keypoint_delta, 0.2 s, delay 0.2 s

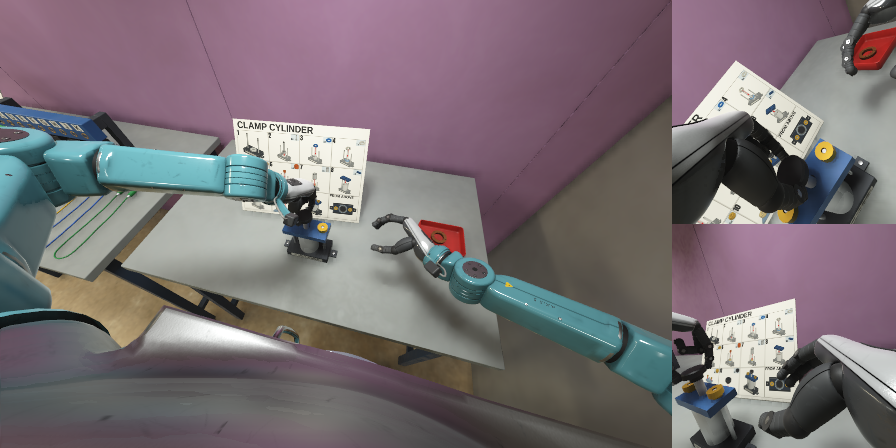R 105 480 308, -83 50 23, 15 -19 97, 46, tips 15 17 125, 21 77 125, 4 77 125. L -81 454 357, 0 100 0, -53 0 -85, 22, tips 15 -20 124, 15 -71 125, 7 -44 63. Base. Head 14 54. Camera 634, 0 81 58, 100 0 0

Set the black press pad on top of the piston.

R500500500500501496501499504t500499500m500500500 L500500500498500496502500504t500501500i500499500m500501500 B500500500
